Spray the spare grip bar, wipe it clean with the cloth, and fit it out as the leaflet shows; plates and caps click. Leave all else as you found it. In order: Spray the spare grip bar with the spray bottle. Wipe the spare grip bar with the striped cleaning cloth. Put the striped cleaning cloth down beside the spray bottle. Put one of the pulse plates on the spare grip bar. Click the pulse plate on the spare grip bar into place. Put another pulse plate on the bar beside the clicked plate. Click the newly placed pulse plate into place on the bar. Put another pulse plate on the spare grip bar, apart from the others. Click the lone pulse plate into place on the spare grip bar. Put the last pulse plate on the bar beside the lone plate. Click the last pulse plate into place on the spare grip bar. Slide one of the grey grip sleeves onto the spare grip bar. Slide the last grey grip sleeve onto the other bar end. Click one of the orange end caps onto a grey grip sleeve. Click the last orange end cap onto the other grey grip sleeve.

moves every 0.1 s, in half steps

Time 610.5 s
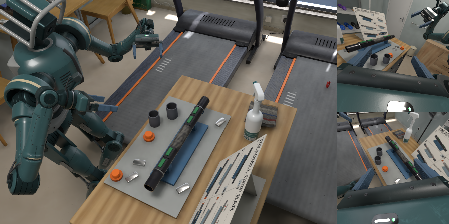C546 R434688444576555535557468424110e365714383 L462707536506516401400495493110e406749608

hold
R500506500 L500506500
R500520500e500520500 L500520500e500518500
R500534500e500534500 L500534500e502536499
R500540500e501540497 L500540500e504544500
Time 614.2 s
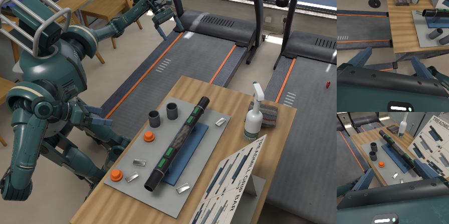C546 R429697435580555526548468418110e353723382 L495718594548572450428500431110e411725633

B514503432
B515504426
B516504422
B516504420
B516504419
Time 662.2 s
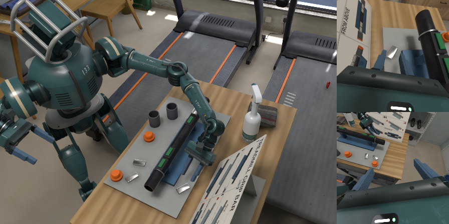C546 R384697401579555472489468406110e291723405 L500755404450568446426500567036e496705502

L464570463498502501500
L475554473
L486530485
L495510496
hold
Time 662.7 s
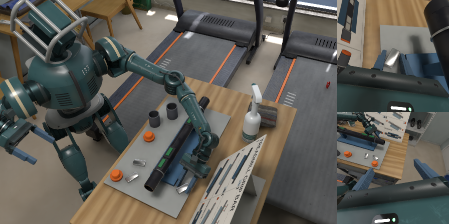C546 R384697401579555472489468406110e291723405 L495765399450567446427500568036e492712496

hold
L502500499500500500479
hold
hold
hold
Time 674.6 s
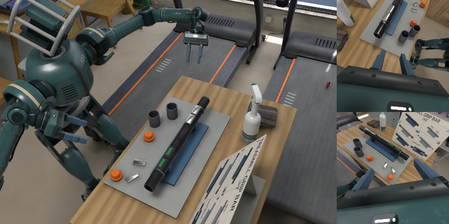C546 R416697420584555506527468409110e329722387 L513718538483572433403500525040e459695611

hold
hold
hold
hold
hold
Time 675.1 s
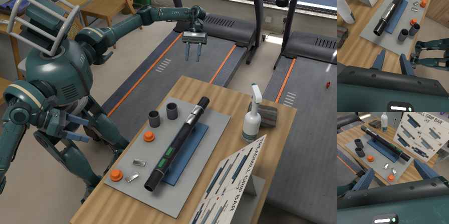C546 R416697421584555507528468410110e331723386 L513718539483572433403500524040e457695612

R515532494503496508460
R531564488506492515460
R547592485507488523460
R552606482507486527460
R554614480507484529460
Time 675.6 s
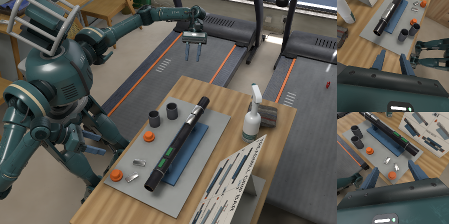C546 R427717417571568518542479411076e333728388 L513718539483572433403500524040e457695612

R554616480509484529466
R556616479507484529500
R554610480507486529500
R544592483507488525500
R533568488504490518500
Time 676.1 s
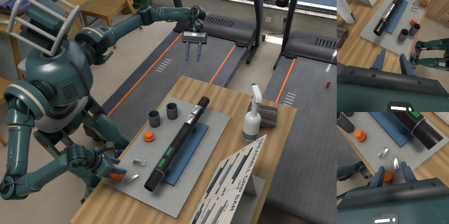C546 R440744412550581532556498417047e346736390 L513718539483572433403500524040e457695612

R517536494501494510500
R506512497
hold
hold
hold
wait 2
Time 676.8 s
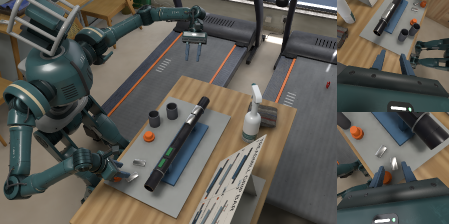C546 R441747412547582533557500418047e349737391 L513718539483572433403500524040e457695612

R509528507e501518510
R518558514e502530518
R522578520e503536522
R524578517500500498500
R518558514
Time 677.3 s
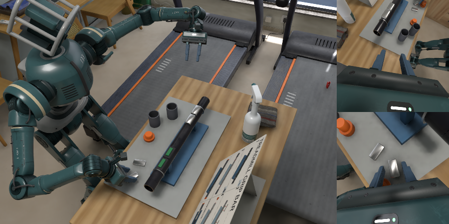C546 R446763415547582533557500418047e350743395 L513718539483572433403500524040e457695612

R509532507
hold
R500506502
hold
R500506502500500500468
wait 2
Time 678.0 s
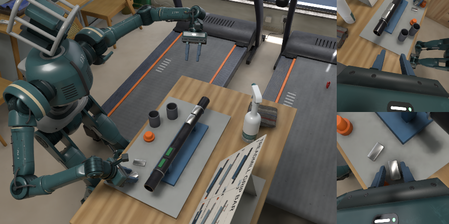C546 R447764416548581534557500418037e350745396 L512718539483572433403500524040e457695612

hold
hold
hold
hold
hold
R504472498498498500500
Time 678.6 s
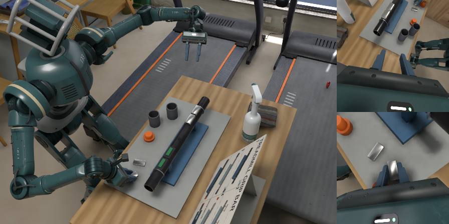C546 R447764416547581533557500418025e350745396 L512718539483572433403500524040e457695612

R509438493498494500500
R524406479500486500500
R538400465500476502500
R559406453500472502500
R573418451500470500500
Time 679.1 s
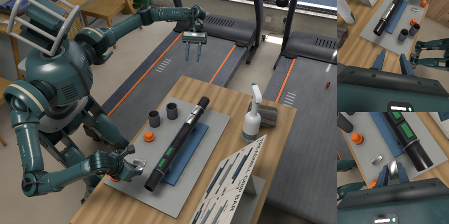C546 R456741408540582542571501430025e366734393 L513718539483572433403500524040e457695612

R586428476500472498500
R593438507498472498500
R593460540498474500500
R581484555498476500500
R553514544498482498500
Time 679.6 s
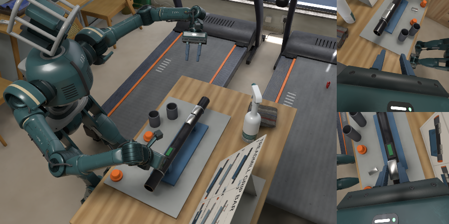C546 R478730415529581551587501450025e394717401 L513718539483572433403500524040e457695612

R527534523500490498500
R509530507
R502514502500498500500
hold
R500500500
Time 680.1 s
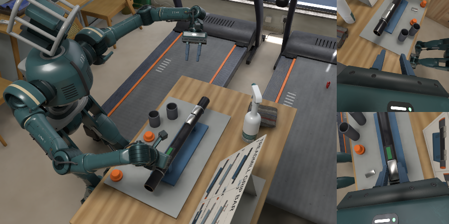C546 R480735416528581551588500453025e397717404 L513718539483572433403500524040e457695612

hold
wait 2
R506498515
R514498533
R520498550
R523500556e521508524
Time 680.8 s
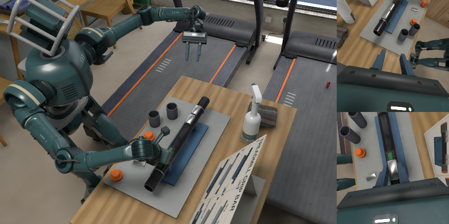C546 R482734421527581551588500453025e399718406 L513718539483572433403500524040e457695612

R519506546e517514524
R514514531e508514515
R506512513
hold
hold
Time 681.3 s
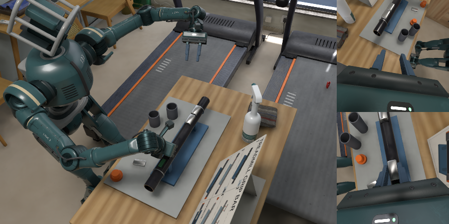C546 R485736429527581551588500453025e401720409 L513718539483572433403500524040e457696612

hold
R500500500
hold
R500504500
R500512500
R500514500
hold
R500506502502500500510
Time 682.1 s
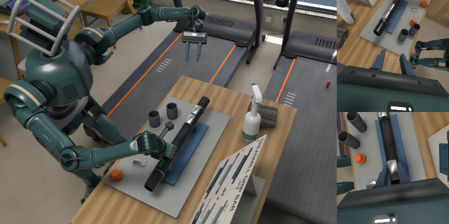C546 R486738429528581551588500453025e401721409 L513718539483572433403500524040e457696612

R500504502500502500507
R500502500
R500500498500500500500
R500492498
R500478500
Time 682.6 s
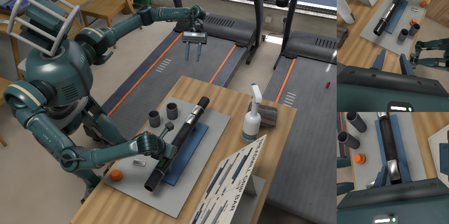C546 R485738429528581552588500452032e401721409 L513718539483572433403500524040e457696612

R500474502
hold
hold
hold
R500500500500500500481
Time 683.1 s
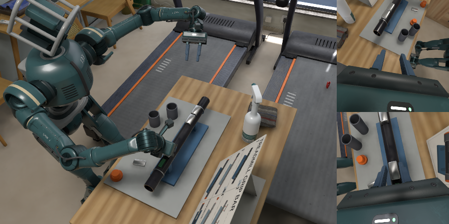C546 R486735429528581552588500452032e401719409 L513718539483572433403500524040e457696612

hold
hold
hold
hold
hold
R500506500
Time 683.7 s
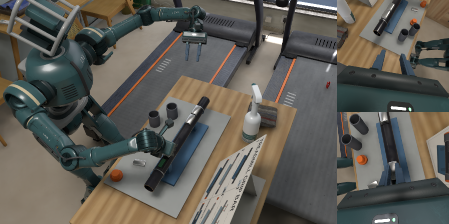C546 R486734429528581551588500452013e401719409 L513718539483572433403500524040e457696612

R500516502
R503526506
R503534508
R505540507
hold
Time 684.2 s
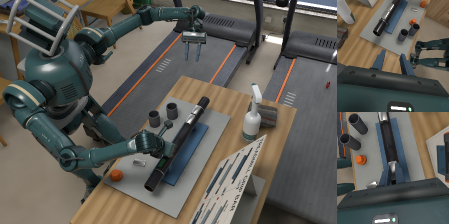C546 R486736429530580552588498452013e401720409 L512717539484572433403500524040e457695611

hold
R503538510
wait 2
R503528506
R502516504
R500506502
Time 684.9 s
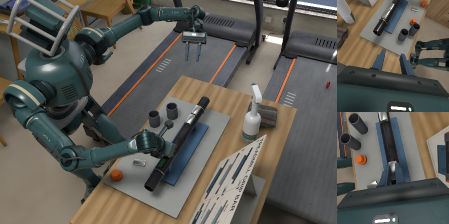C546 R486736429528581552588499452013e401720409 L512718539483572433403500524040e457696612

R500498500500500502519
R500496500
hold
hold
R500502500
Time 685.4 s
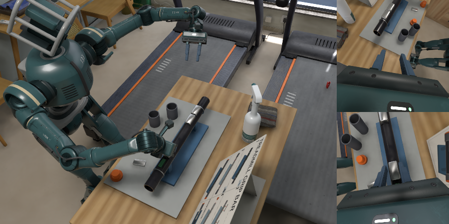C546 R486735429528581552588500452032e401719409 L513718539483572433403500524040e457696612

R500510500
R500518500
R500514500
hold
hold
R500500500500500500483
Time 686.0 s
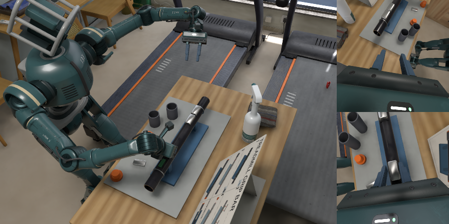C546 R486738429528581552588500452032e401721409 L513718539483572433403500524040e457696612

hold
hold
R498500500
hold
hold
R498498500
R498496500
R498494500
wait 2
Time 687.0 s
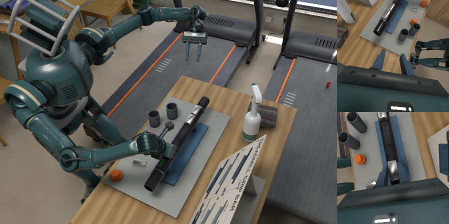C546 R486738429528581552588500452025e401721409 L513718539483572433403500524040e457696612

R498494500500500502515
hold
hold
hold
hold
hold
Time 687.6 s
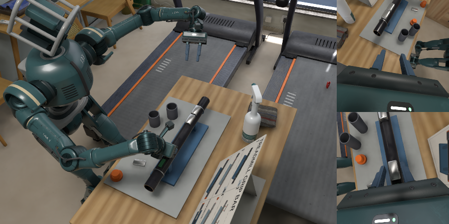C546 R485737429527581552588501452040e401720409 L513718539483572433403500524040e457696612

R497474490500504498500
R490452483500512498500
R470456487500528500500
R452482500500542502500e446542466
R442506507500550500500e434562469
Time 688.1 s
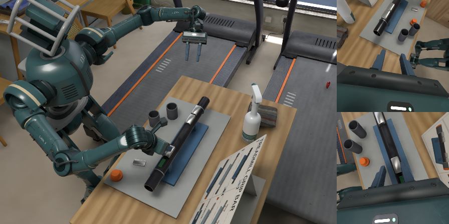C546 R480730427536581545578500437040e394722403 L513718539483572433403500524040e457695612

R443518511502552500506
R443524515502552500500
R445526514502552500500
R445526514500552500500
R445528514500552500500
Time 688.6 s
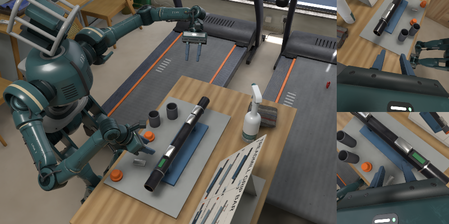C546 R465735430554581523539500408046e378735398 L513718539483572433403500524040e457695612

R443530515502552500500
R443530513502552502500
R445530512500552502500
R447528512500550502500e482516504
R455524511502542500500e485502496
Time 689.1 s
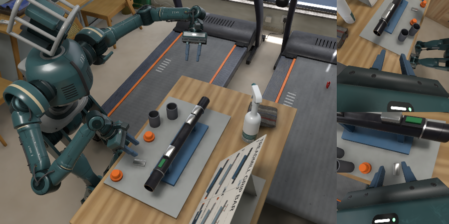C546 R451743433558582496493500400046e369741398 L513718539483572433403500524040e457695612

R467518508500530500500e491490489
R482510502500516502500e497490492
R494504501e500494496
hold
R500500500500500500500
